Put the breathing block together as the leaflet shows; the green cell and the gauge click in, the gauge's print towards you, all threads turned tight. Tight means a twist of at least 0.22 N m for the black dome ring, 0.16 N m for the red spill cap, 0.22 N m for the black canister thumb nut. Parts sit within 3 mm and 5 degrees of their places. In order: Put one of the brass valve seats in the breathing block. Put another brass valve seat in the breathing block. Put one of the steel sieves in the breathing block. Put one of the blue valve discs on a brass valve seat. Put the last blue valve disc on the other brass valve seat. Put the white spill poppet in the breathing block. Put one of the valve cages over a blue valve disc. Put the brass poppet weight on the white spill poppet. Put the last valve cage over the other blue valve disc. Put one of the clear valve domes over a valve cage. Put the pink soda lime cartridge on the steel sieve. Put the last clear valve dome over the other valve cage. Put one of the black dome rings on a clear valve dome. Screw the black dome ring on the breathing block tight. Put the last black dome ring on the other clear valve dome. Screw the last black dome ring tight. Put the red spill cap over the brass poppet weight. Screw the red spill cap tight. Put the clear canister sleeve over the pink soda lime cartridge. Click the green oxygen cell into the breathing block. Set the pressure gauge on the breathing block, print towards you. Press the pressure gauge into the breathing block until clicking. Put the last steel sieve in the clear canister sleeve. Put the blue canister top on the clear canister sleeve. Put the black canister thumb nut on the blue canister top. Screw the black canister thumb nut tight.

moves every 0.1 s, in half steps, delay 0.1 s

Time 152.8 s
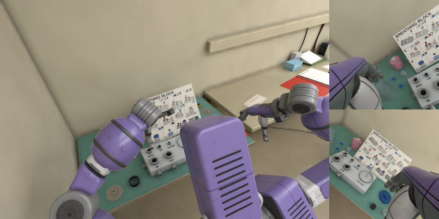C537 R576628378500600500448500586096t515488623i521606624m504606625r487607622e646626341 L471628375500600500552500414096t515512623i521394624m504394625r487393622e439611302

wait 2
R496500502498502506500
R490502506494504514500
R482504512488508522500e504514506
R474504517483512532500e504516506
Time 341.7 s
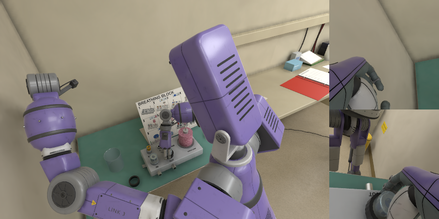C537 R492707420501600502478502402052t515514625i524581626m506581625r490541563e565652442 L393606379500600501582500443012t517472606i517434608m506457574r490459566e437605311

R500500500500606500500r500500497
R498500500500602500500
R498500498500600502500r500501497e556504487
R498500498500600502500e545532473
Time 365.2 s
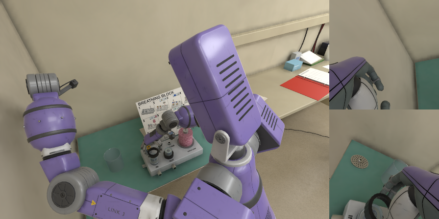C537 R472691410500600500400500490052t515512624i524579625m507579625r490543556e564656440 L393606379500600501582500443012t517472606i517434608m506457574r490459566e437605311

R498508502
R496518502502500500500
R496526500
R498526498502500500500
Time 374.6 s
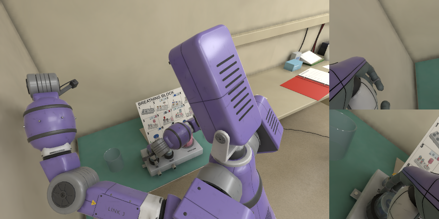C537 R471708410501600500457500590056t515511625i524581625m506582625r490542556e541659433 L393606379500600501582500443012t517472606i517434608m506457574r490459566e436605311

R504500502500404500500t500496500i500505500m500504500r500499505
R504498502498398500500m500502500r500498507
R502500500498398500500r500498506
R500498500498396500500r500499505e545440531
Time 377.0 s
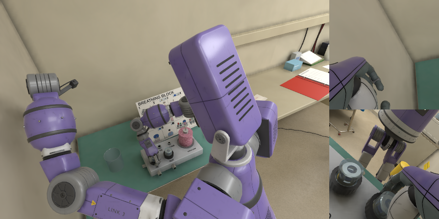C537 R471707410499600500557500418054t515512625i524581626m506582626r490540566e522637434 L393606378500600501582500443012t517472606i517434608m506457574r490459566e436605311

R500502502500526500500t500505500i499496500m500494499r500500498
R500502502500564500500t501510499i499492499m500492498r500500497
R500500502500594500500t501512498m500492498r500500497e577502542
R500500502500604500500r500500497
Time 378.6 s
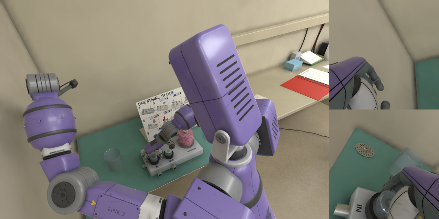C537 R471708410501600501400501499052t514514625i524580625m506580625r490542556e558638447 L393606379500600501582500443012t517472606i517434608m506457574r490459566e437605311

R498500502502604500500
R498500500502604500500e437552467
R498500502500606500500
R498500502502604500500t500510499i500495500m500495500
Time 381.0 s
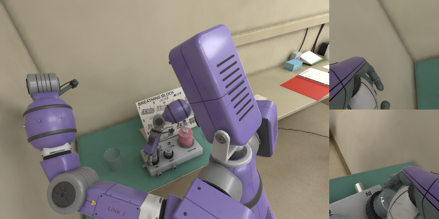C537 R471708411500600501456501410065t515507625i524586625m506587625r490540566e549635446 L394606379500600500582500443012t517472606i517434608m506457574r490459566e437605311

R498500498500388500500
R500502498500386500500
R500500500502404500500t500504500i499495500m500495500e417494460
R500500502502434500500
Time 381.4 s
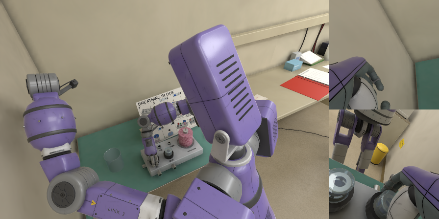C537 R471708410498600499531499405065t515507625i524586625m506587625r490540566e532639439 L393606379500600500582500443012t517472606i517434608m506457574r490459566e436605311

R498500502502466500500t500504500i500495500m500495500
R500502502t500504500i500499500m500499500
Rt500504500i500501500
Rt500504500i500501500m500501500
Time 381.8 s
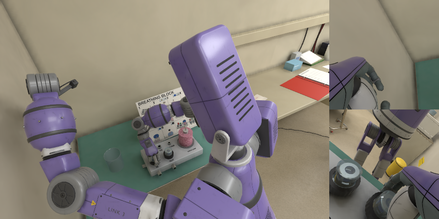C537 R471708410498600499551500414056t515512625i524583625m506583625r490540566e524638435 L393606378500600501582500443012t517472606i517434608m506457574r490459566e437605311

Rt499504500
Rt500504500
R500500500502504500500t500502500i500498500m500498500
R502500500502540500500t500506499i500495500m500495499r500500498
R502500500500582500500t501511499i499493500m500493499r500500497
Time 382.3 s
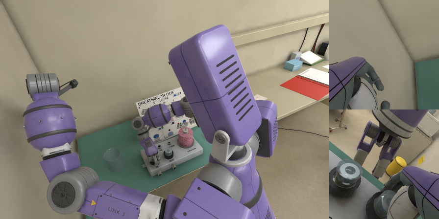C537 R471708410499600500548501412054t515515625i524584625m506584625r490540566e524638435 L393606379500600501582500443012t517472606i517434608m506457574r490459566e436605311

R504502502500608500500t501512498m500493499r500500497e593498546
R504500502500612500500t502513498i499493499m500492499r500500497
R502500500500614500500r500500497
R502502500500612502500r500500497e587480530
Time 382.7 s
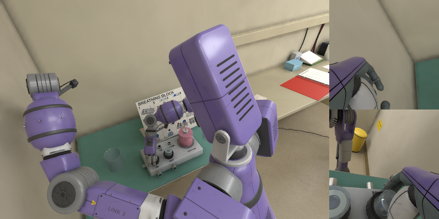C537 R471708411500600502476502403052t515516624i524583625m506583625r490540562e540637443 L393606379500600501582500443012t517472606i517434608m506457574r490459566e437605311

R502500500500596502500r500501497
R502500500498584502500
R502500498498574500500r500501498
R504500498500572500500e530504503
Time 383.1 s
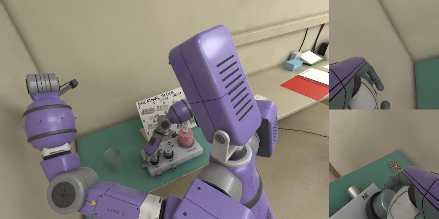C537 R472708411500600502422501438052t516516624i524582625m506582625r490541558e553634447 L393606379500600501582500443012t517472606i517434608m506457574r490459566e436605311

R502500498500572500500i499493500r500501498
R502500498500572500500
R502502496500582500500
R500502496500598500500
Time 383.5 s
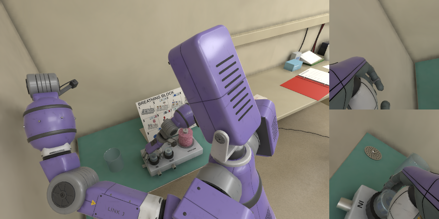C537 R472708410501600501402501483052t515516624i524583625m506583625r490542556e559637448 L393606379500600501582500443012t517472606i517434608m506457574r490459566e436605311

R500500498500612500500
R498500498502618500500e445562465
R498500498502616500500
R498500498502614500500e417556450
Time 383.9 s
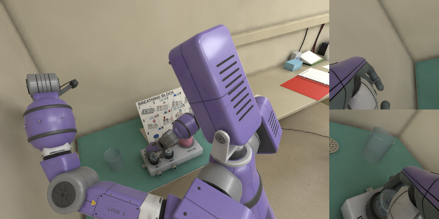C537 R472708410501600500417501556052t515515624i524582625m506582625r490542556e554649443 L394606379500600501582500443012t517472606i517434608m506457574r490459566e436605311

R498500498502594500500t501507500i500497500m500497500
R498500498502554498500t500501500i500501500m500501500
Rt501500500i500502500
R500500500500500498500t501499500i500502500m500502500
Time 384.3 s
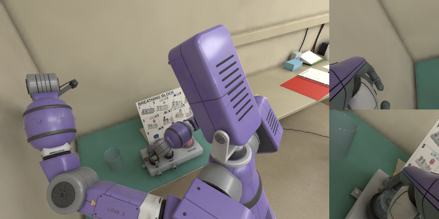C537 R471708410500600500457500590054t514513625i524582625m506583625r490542556e542657434 L393606379500600501582500443012t517472606i517434608m506457574r490459566e436605311

R500500502500472498500t501499500i500503500m500503500
R500500502500432498500t501498500i500503500m500503500
R502502502500404500500t500494500i500504500m500503500r500499504e567448549
R504500502500392500500t499494500i500501500r500499505
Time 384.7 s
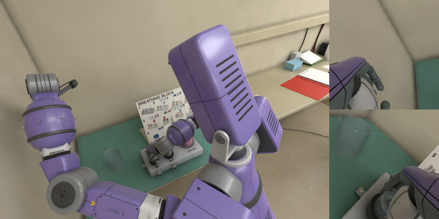C537 R471708410501600500432501573060t516511625i524586625m506586625r490542556e545655437 L393606378500600501582500443012t517472606i517434608m506457574r490459566e436605311

R502500500498392500500t500496500r500499505
R502500500498390500500t500499500r500499505
R500500500498394500500r500499505e529438525
R500498500498408500500e500434520
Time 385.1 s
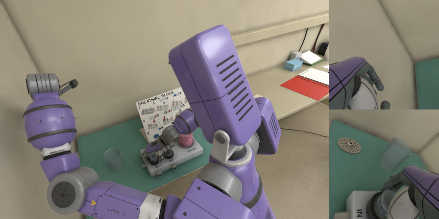C537 R472708410501600501400501507065t515506625i524586625m506587625r490540563e558644445 L393606379500600501582500443012t517472606i517434608m506457574r490459566e436605311

R500498502498416500500
R500500504498426500500
R498500504498430502500
R496498502500432502500
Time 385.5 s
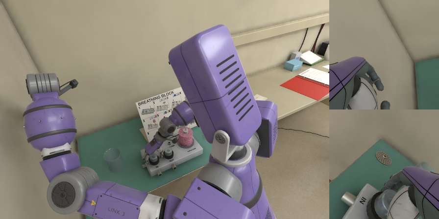C537 R472708410501600502412501452065t515507625i524586625m506587625r490540566e556632448 L393606379500600500582500443012t517472606i517434608m506457574r490459566e437605311

R498498502500424500500e474526491
R500500498500412498500
R500500498498400500500
R498498498498392502500
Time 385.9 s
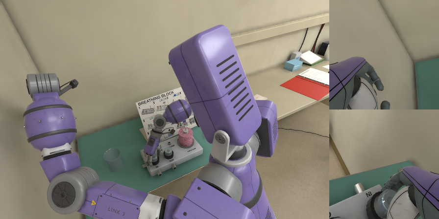C537 R472708410500600502452501412065t515507625i524586625m506587625r490540566e550635446 L394606379500600500582500443012t517472606i517434608m506457574r490459566e436605311

R498500498498390500500
R498500498500392500500
R498500500502408500500t500504500i500495500m500495500e417496462
R500500502502434500500
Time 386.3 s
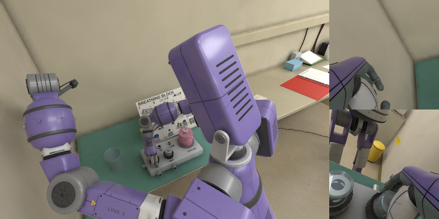C537 R471708410498600499525500403065t515507625i524586625m506587625r490540566e533639440 L393606379500600500582500443012t517472606i517434608m506457574r490459566e436605311

R500500502502466498500t500504500i500495500m500495500
Rt500504500i500495500m500495500
R500500502502498500500t500504500i500495500m500495500
Rt500504500i500501500m501500500
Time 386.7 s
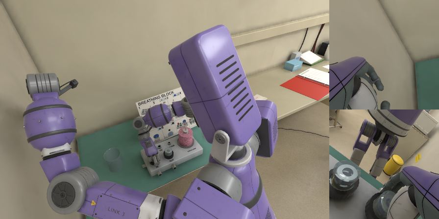C537 R471708410499600499546500411054t515512625i524581625m506581626r490540566e525638435 L393606378500600501582500443012t517472606i517434608m506457574r490459566e436605311

Rt500501500i500499500m500499500
R500502502502520500500t500506500i499496500m500496499r500500499
R500502502502562500500t500511499i499492499m500492498r500500497
R500502502500598500500t501512498m500492498e583500542
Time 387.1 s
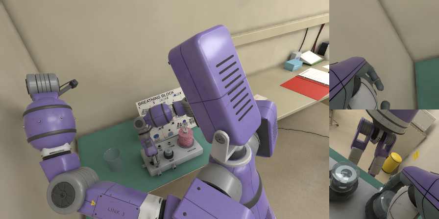C537 R471708410499600501538501407053t515513625i524581626m506581626r490540565e526638436 L393606378500600501582500443012t517472606i517434608m506457574r490459566e436605311

R500502502500614500500r500500497
R500500502500614500500t501511499r500500497
R500500502500610502500e587482528
R500500504500602502500r500500497
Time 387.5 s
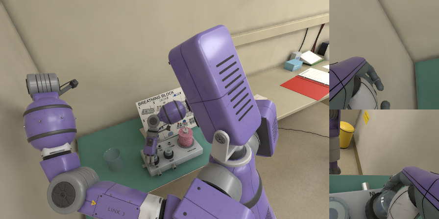C537 R471708410500600502462502408052t515514624i524580625m506581625r490540561e544638444 L393606379500600501582500443012t517472606i517434608m506457574r490459566e436605311

R500500504500590502500
R502502502498582502500r500501497
R502500500500576502500e532502505
R500500500500574500500
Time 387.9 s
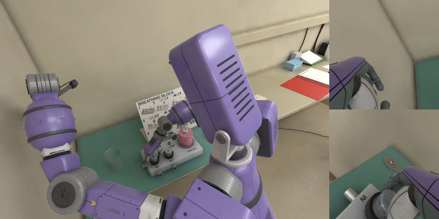C537 R471708410500600501415501447052t516514625i524581625m506581625r490541558e555634447 L393606378500600501582500443012t517472606i517434608m506457574r490459566e437605311

R500500500500574500500r500501499
R500500500500580500500
R500502500500594502500
R500502502500608502500r500501499
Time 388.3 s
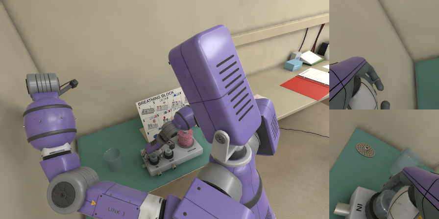C537 R471708410502600501400502498052t516514625i524580625m506580625r490542556e559639447 L393606379500600501582500443012t517472606i517434608m506457574r490459566e436605311

R500500502502614502500e451560469
R498500500502616500500
R498500500502616500500
R500500502500604500500t500509499i500496500m500496500e425550447
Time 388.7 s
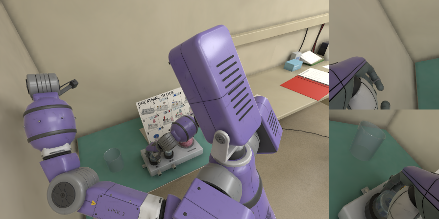C537 R471708410501600500428501570052t515513625i524579625m506580625r490543556e551652440 L393606378500600500582500443012t517472606i517434608m506457574r490459566e436605311

R500500500500570500500t501503500i500499500m500499500
R500500500502532498500t501500500i500501500m500501500
R500500500502506498500t501500500i500503500m500502500
R500500498500486500500t501499500i500503500m500503500
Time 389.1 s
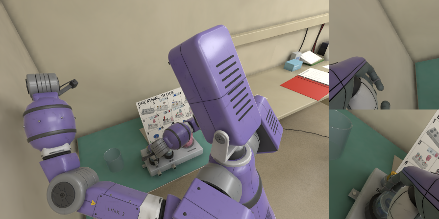C537 R471708410501600500463500593054t515511625i524580625m506581625r490543556e541659433 L393606379500600501582500443012t517472606i517434608m506457574r490459566e436605311

R500502498500450500500t501499500i500503500m500503500
R500502500500416500500t500495500i500505500m500505500r500499502e559458545
R502500502500400500500t500496500r500499505
R502498502498396500500t499498500r500497506
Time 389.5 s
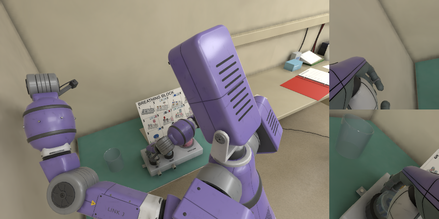C537 R471708410501600501430500572062t516508625i524585625m506585625r490542557e546655437 L393606379500600501582500443012t517472606i517434608m506457574r490459566e436605311

R502500500498396500500r500498506e561442537
R502500500498398500500r500499505
R502500500498398500500r500500504
R500498500498400500500e502434520
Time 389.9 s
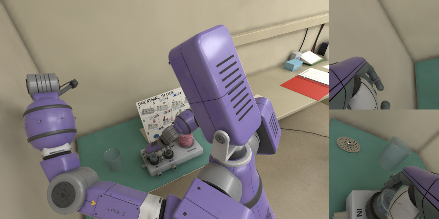C537 R472709410502600502400502508065t515507625i524587625m506586625r490540564e558644445 L393606379500600501582500443012t517472606i517434608m506457574r490459566e436605311

R498498502498412502500
R496496504498422502500
R498500502498428500500
R498498502498430500500
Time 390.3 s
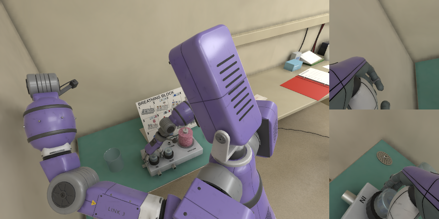C537 R472709410501600502413501450065t515507625i524587625m506586625r490540566e556633448 L393606379500600500582500443012t517472606i517434608m506457574r490459566e437605311

R498498500498426500500
R498498498498420502500
R500500498500410500500
R500500500500402500500
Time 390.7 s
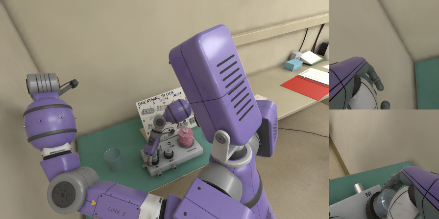C537 R471708411499600501451501413065t515507625i524587625m506586625r490540566e549634446 L393606379500600500582500443012t517472606i517434608m506457574r490459566e437605311

R498498500500396500500
R498500500500408500500t500504500i500495500m500496500
R498500500500438500500i500494500m500495500e441498475
R500500500500464500500t500504500i500494500m500495500
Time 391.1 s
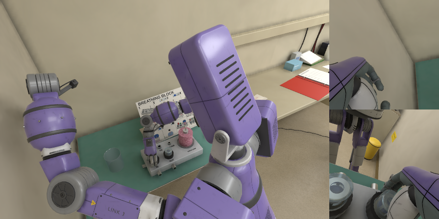C537 R471708410499600500515500401060t515509625i524584625m506584625r490540566e535638440 L393606379500600500582500443012t517472606i517434608m506457574r490459566e437605311

Rt500504500i500499500m500495500
R502502502502496500500t500504500m500501500
Rt500504500m500501500
R500500502t500504500
